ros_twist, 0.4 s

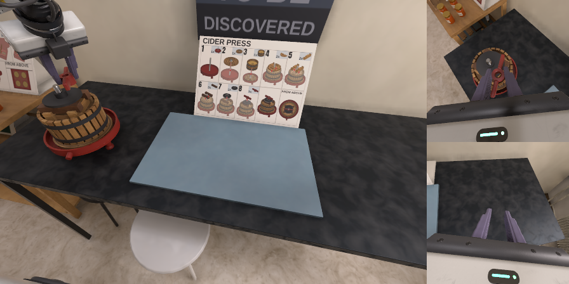R 458 -473 199, 64 -21 -74, -30 -95 0, 34. L 533 505 257, 28 50 -82, 87 -49 0, 31. Base. Head 12 46. Camera 149 17 494, 68 14 -72, 21 -98 0

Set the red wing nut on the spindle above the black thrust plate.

right_twist: {linear: {x: 0.000, y: 0.000, z: 0.000}, angular: {x: 0.00, y: 0.00, z: 0.00}}
right_gripper: {position: 0.034}
left_twist: {linear: {x: -0.003, y: 0.017, z: 0.007}, angular: {x: 0.00, y: 0.00, z: 0.01}}
left_gripper: {position: 0.000}
cmd_vel: {linear: {x: 0.000, y: 0.000}, angular: {z: 0.000}}
head: {pan: 0.00, tilt: 0.00}
